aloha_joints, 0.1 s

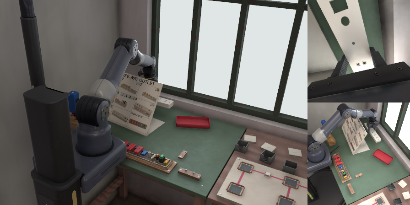R joints -9 67 46 -5 68 -78, 675 76 69, 0 -9 -100, 100 -2 0, 57. Torso joints 576. Base. Camera -793 -747 882, 78 43 -45, 49 -87 3
[-0.153, 1.169, 0.802, -0.095, 1.185, -1.366, 0.52, 0.576, 0.000, 0.000, 0.000]

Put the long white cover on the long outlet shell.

[-0.088, 1.062, 0.901, -0.090, 1.213, -1.148, 0.48, 0.576, 0.000, 0.000, 0.000]
